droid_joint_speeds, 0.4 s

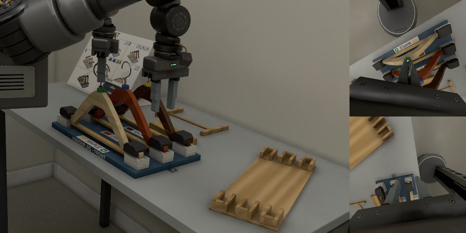R joints 124 33 -112 134 -69 18 82, 400 -220 1043, 0 0 -100, -96 -28 0, 40. L joints 121 9 -100 135 -65 18 -168, 335 70 1042, 0 0 -100, 43 90 0, 3. Torso joints 734. Base. Camera -73 -1178 1359, 45 84 -30, 89 -44 9

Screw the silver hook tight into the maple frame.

[0.00, 0.00, 0.00, 0.00, 0.00, 0.00, 0.00, 0.64, 0.00, 0.00, 0.00, 0.00, 0.00, 0.00, 0.00, 0.45, 0.000, 0.000, 0.000, 0.000]
